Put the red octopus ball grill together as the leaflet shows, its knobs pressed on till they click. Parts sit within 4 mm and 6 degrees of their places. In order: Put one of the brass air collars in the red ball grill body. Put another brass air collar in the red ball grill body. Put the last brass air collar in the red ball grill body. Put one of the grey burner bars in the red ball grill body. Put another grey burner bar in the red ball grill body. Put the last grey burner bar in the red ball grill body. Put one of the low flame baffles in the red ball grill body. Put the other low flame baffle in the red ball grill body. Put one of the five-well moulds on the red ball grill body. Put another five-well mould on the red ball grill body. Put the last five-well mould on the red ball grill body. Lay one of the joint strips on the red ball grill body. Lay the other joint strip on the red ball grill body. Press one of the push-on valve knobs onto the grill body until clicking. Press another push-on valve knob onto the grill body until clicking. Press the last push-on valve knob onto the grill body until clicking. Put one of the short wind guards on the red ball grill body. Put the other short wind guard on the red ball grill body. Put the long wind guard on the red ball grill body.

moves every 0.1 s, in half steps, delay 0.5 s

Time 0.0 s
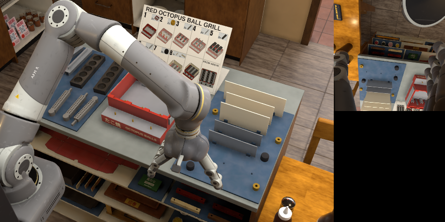C547 R510743417500600500406500535152t500408676i530590678m500590678r470590678e433664478

hold
B505500495
B519500482
B534499467
R505502507 B542498459
B541499460
R498500495 B532499471
B516500483
B509500488
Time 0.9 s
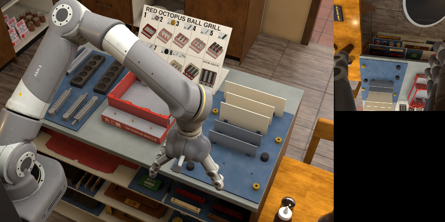C547 R512743417500600500408500538152t500408676i530590678m500590678r470590678e436664480

R497498496 B516499477
B528499460
R507502508 B534498453
R502500501 B533499455
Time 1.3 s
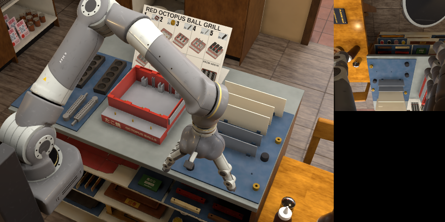C547 R521744419500600500412500548152t500408676i530590678m500590678r470590678e453664490

B524499467
R496500498 B511500483
R497500501
hold
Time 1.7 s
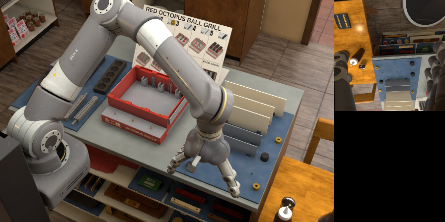C547 R525743415500600500417500556152t500408676i530590678m500590678r470590678e462664492

hold
hold
hold
hold
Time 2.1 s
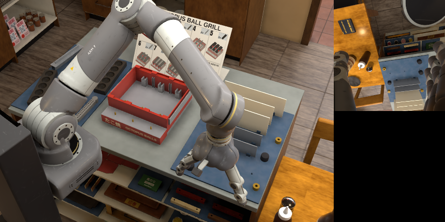C547 R528744412500600500422500563152t500408676i530590678m500590678r470590678e474664494

hold
Ri500505498r500505498
Ri500516492r500516492
Ri500522488r500522488
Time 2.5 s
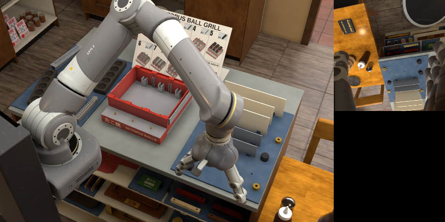C547 R528743412500600500422500562152t500408676i530590678m500590678r470590678e474664494

Ri500523486r500523486
Ri500516489r500516489
Ri500513490r500513490
Ri500509493r500509493
hold
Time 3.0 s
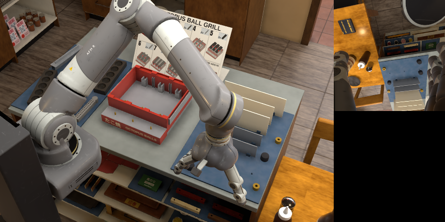C547 R528743412500600500422500562152t500408676i530599674m500590678r470599674e474664494

R502502501t500504500m500497500
R513512514500498500500t500512500m500489500
R527524529500496500500m500488500
R536536538500496500500t500510499m500489499
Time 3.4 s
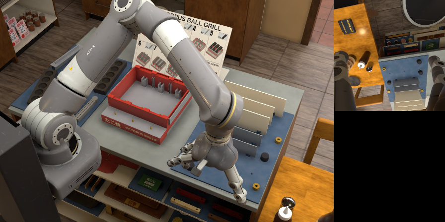C547 R528743412500600500422500562152t500407676i530623659m500590678r470623659e474664494

R536544538500496500500t500508499m500490499
R534546537502494501500t500507500m500489500
R535546535502494501500t500507500m500488500
R535548535500496500500t500507500m500488500
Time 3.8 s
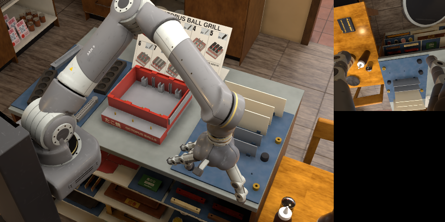C547 R531746415500600500421500561140t500417677i530625657m500580679r470625657e475666495

R534550537500496500500t500507500m500488500
R533548536500496500500t500508500m500488500
R533548535501496498500t500508500m500488500
R533548535501494498500t500509500m500488500
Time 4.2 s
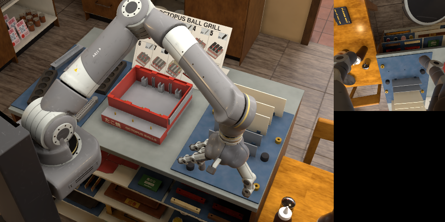C547 R538755422499600501419499559122t500424676i530625657m500569678r470625657e477671498

R533548535500494500500t500509500m500488500
R533548536500496500500t500510500m500488500
R535548535501496498500t500510500m500488500
R535548535503496499500t500510500m500488500
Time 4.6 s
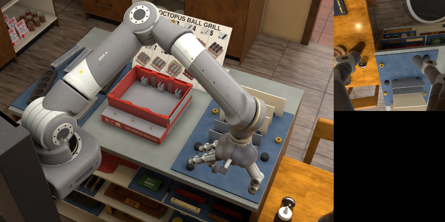C547 R546766430498600500417498556099t500432676i530625657m500554678r470625657e481680501

R533548535502496501500t500509500m500488500
R533550536500494500500t500511500m500495500
R533548536501494498500t500512500m500495500
R533548536501496498500t500512500m500497500
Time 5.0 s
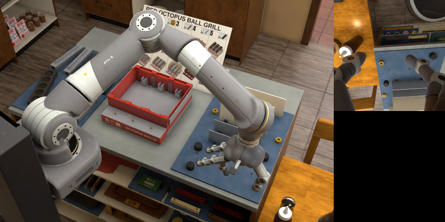C547 R553777438497600500415498553075t500442676i530625657m500540678r470625657e484688504

R533548535501496498500t500513499
R533550535500496500500t500513499
R533550535501496498500t500506498i500499501m500490497r500499501
R532550534501494498500t500502500i500499500m500499500r500499500
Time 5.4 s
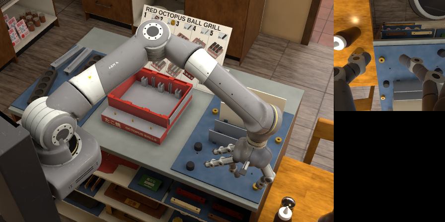C547 R562790448496600501413496549051t500455676i530625657m500529678r470625657e487699505

R532550534t500503500m500495499
R526548528501496498500t500512497i500497502m500486495r500497502
R521542521t500501500i500503497m500503500r500503497
R512526511t500501501i500505496m500507502r500505496
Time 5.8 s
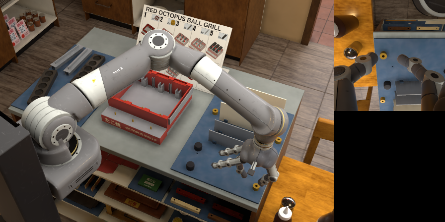C547 R569800454496600501412496547036t500467676i530625657m500526678r470625657e490705504

Ri500509492r500509492
Rt500499501i500505496r500505496
Ri500504496r500504496
Ri500501498m500501500r500501498
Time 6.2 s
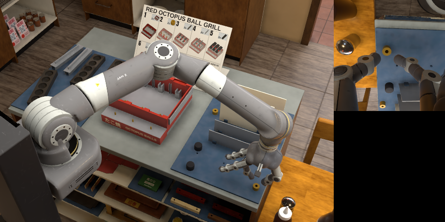C547 R575812462496600501410496544017t500474674i530618663m500515674r470618663e493716502

Ri500501499r500501499
R500506500
R500520500501498503500
R500532500
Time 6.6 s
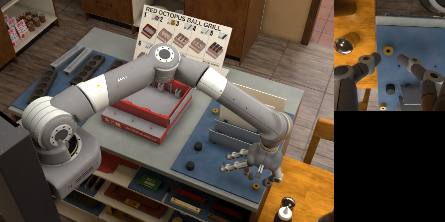C547 R576813462497600502410496544030t500472676i530624658m500525678r470624658e493717502

R501534498
R500530500
R500522500
R500514500
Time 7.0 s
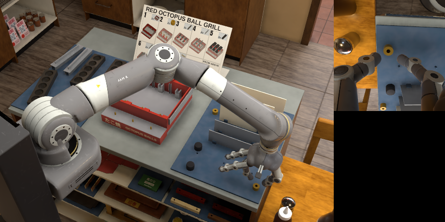C547 R576814462496600502410496544031t500472676i530625657m500526678r470625657e493717502

hold
hold
Rt500503500m500497500
Rt500505500m500495500
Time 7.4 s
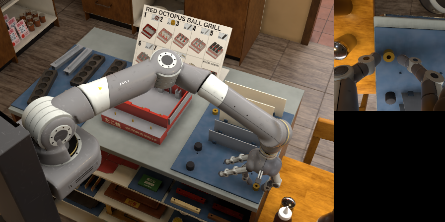C547 R576821462495600502410495543031t500472676i530625657m500526678r470625657e494722501

hold
Rt500505500m500495500
Rt500505500m500495500
Rt500503499i500499501m500496499r500499501
Rt500506497i500495504m500490496r500495504
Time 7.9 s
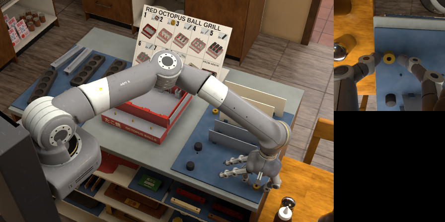C547 R576822462495600502410495543030t500472676i530625657m500525678r470625657e494722501

Rt500511496i500493506m500483493r500493506
Rt500511496i500493506m500482493r500493506
Rt500512496i500492506r500492506
Ri500492506r500492506
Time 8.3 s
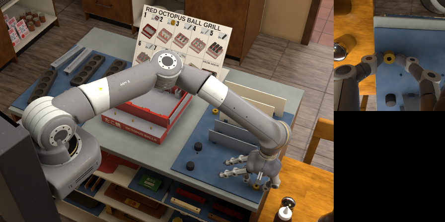C547 R576822462495600502410495543020t500477676i530625657m500520678r470625657e494722501

Ri500492506r500492506
Ri500492505r500492505
R500496500i500492505m500482493r500492505
R497472501e493488508
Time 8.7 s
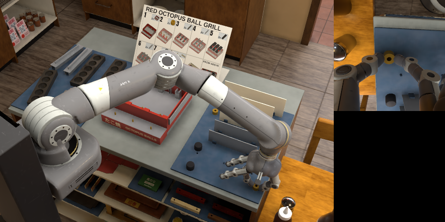C547 R576822462495600502410495543017t500478675i530619662m500519677r470619662e494722501

R495442504i500493504r500493504e488470514
R486424513e482454520
R474422522500498500500
R452432537499496502500
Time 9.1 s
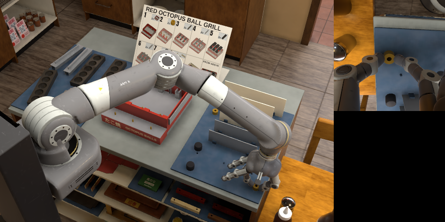C547 R576822462495600502410495543017t500479675i530608670m500519677r470608670e494722501

R431444555501494503500i500498501r500498501
R416464570501492503500
R408482575498490504500
R405492577497492505500e412480563
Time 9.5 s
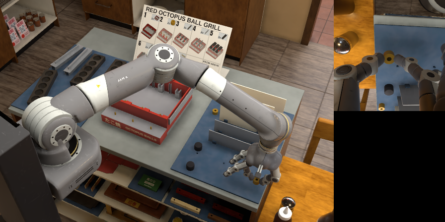C547 R575811463496600502410495543017t500479675i530601674m500519677r470601674e492716504

R404496579500492504500e409484557
R404496579500490504500
R402496578500490504500
R402496578500492504500
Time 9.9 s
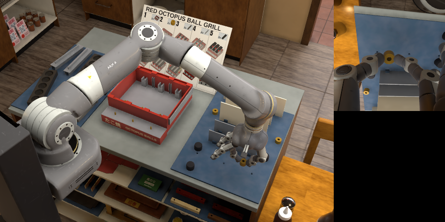C547 R560799475496600503408495539017t500479675i530599675m500519677r470599675e478704516

R404496579500492504500
R404496579500492504500
R405494577500492504500
R403494577500492504500
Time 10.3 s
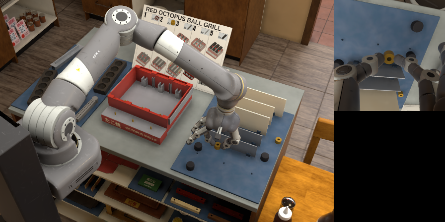C547 R539798492494600501406494532017t500479675i530599675m500519677r470599675e457699529

R403496577500490504500
R405496577503490504500e402498500
R405496577503492504500e403500494
R405496577500492504500
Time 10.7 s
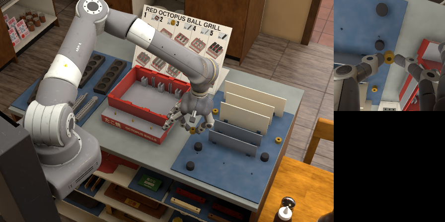C547 R517797509493600501404493526017t500479675i530599675m500519677r470599675e433695536

R405494577500492504500
R406496576501492503500
R406500576501490503500
R410506571501490503500
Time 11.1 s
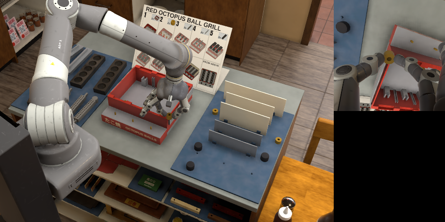C547 R493795529491600501402491519017t500479675i530599675m500519677r470599675e404694537

R421516564501492503500
R438528550
R455536537503496504500
R472544521
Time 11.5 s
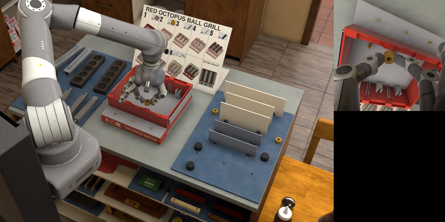C547 R474795544489599500402489514017t500479675i530599675m500519677r470599675e388694533

R486546513
R495530504
R500510500
R501500498
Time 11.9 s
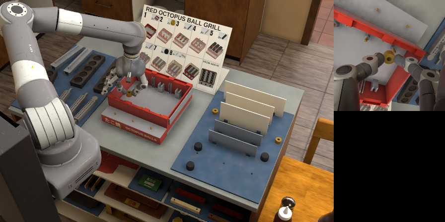C547 R456798558488599499401488508017t500479675i530599675m500519677r470599675e375697530

hold
hold
R502504501499500502500
R504512500498500504500
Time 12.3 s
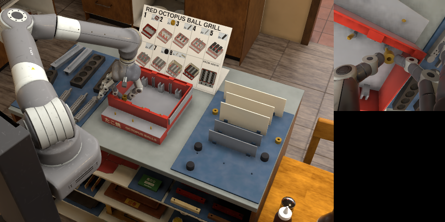C547 R452807561487599500401487507017t500479675i530599675m500519677r470599675e374703530

R504516500497500505500
R503516499499500506500
R503516499500500509500
R503518499499500513500
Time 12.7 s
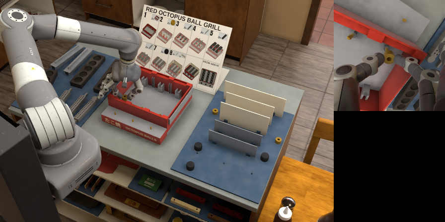C547 R452807561487599500401487507017t500479675i530599675m500519677r470599675e374703530

R502520501499500513500
R503518499501500510500
R503512499502500505500
hold
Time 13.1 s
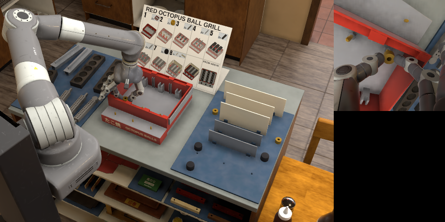C547 R452811561482598499402482507017t500479675i530599675m500519677r470599675e379705533

hold
hold
Rt500505498m500489496r500499500
Rt500501500m500499500r500499500
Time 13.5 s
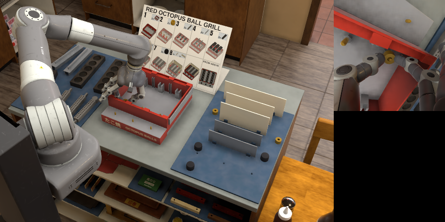C547 R452815561474597499404474507016t500480675i530599675m500519678r470599675e386705536

Rt500499500m500501500r500501500
Rt500497500m500502500r500501500
Rt500497500m500502499
Ri500502499r500501499
Rt500498500i500511494m500502500r500510494
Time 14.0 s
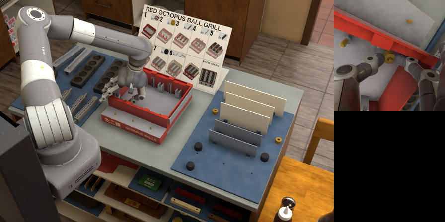C547 R452815561474596499404474507017t500480675i530599675m500520678r470598675e386705536

Rt500498500i500516490r500515491
Ri500515490r500516490
Rt500498501i500512491r500514490
Ri500511491r500510492
